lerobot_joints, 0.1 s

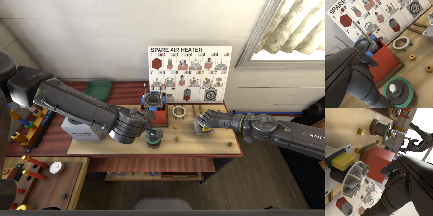R joints 53 76 -88 120 -35 5 22, 465 -196 938, 86 19 -47, -25 97 -6, 60, tips 13 -10 103, 13 88 104, 5 37 63, -9 34 56, -18 32 51. L joints 97 32 -121 136 33 -71 115, 396 39 956, -1 -13 -99, -99 14 -1, 59, tips 12 11 103, 13 -86 105, 5 -37 66, -9 -34 55, -18 -33 50. Torso joints 770. Base. Head 0 53. Camera 128 -1 1432, 61 0 -80, 0 -100 0
{"right_j1.pos": 53.5, "right_j2.pos": 76.3, "right_j3.pos": -88.0, "right_j4.pos": 120.0, "right_j5.pos": -34.6, "right_j6.pos": 4.5, "right_j7.pos": 21.8, "right_grip.pos": 74, "right_thumb_x.pos": 12.7, "right_thumb_y.pos": -10.1, "right_thumb_z.pos": 103.1, "right_index_x.pos": 12.8, "right_index_y.pos": 87.7, "right_index_z.pos": 104.3, "right_middle_x.pos": 5.4, "right_middle_y.pos": 37.0, "right_middle_z.pos": 62.6, "right_ring_x.pos": -8.6, "right_ring_y.pos": 33.5, "right_ring_z.pos": 55.7, "right_little_x.pos": -18.1, "right_little_y.pos": 32.5, "right_little_z.pos": 50.5, "left_j1.pos": 97.2, "left_j2.pos": 32.1, "left_j3.pos": -120.7, "left_j4.pos": 135.7, "left_j5.pos": 33.3, "left_j6.pos": -70.7, "left_j7.pos": 115.1, "left_grip.pos": 73, "left_thumb_x.pos": 12.3, "left_thumb_y.pos": 10.7, "left_thumb_z.pos": 103.2, "left_index_x.pos": 12.8, "left_index_y.pos": -85.6, "left_index_z.pos": 104.9, "left_middle_x.pos": 5.2, "left_middle_y.pos": -36.6, "left_middle_z.pos": 65.5, "left_ring_x.pos": -8.6, "left_ring_y.pos": -34.2, "left_ring_z.pos": 55.3, "left_little_x.pos": -18.1, "left_little_y.pos": -33.0, "left_little_z.pos": 50.2, "t1.pos": 769.8, "forward.pos": 0.0, "left.pos": 0.0, "turn_left.pos": 0.0, "pan.pos": 0.0, "tilt.pos": 52.6}

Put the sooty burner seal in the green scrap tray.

{"right_j1.pos": 53.5, "right_j2.pos": 76.3, "right_j3.pos": -88.0, "right_j4.pos": 120.0, "right_j5.pos": -34.6, "right_j6.pos": 4.5, "right_j7.pos": 21.8, "right_grip.pos": 75, "right_thumb_x.pos": 12.7, "right_thumb_y.pos": -10.2, "right_thumb_z.pos": 103.1, "right_index_x.pos": 12.6, "right_index_y.pos": 89.2, "right_index_z.pos": 104.1, "right_middle_x.pos": 5.4, "right_middle_y.pos": 36.9, "right_middle_z.pos": 62.5, "right_ring_x.pos": -8.7, "right_ring_y.pos": 33.5, "right_ring_z.pos": 55.7, "right_little_x.pos": -17.6, "right_little_y.pos": 32.5, "right_little_z.pos": 51.0, "left_j1.pos": 97.2, "left_j2.pos": 32.1, "left_j3.pos": -120.7, "left_j4.pos": 135.7, "left_j5.pos": 33.3, "left_j6.pos": -70.7, "left_j7.pos": 115.1, "left_grip.pos": 74, "left_thumb_x.pos": 12.4, "left_thumb_y.pos": 11.0, "left_thumb_z.pos": 103.3, "left_index_x.pos": 13.1, "left_index_y.pos": -88.6, "left_index_z.pos": 104.2, "left_middle_x.pos": 5.1, "left_middle_y.pos": -36.2, "left_middle_z.pos": 62.0, "left_ring_x.pos": -8.6, "left_ring_y.pos": -34.3, "left_ring_z.pos": 55.3, "left_little_x.pos": -17.8, "left_little_y.pos": -33.1, "left_little_z.pos": 50.3, "t1.pos": 769.8, "forward.pos": 0.0, "left.pos": 0.0, "turn_left.pos": 0.0, "pan.pos": 0.0, "tilt.pos": 52.6}
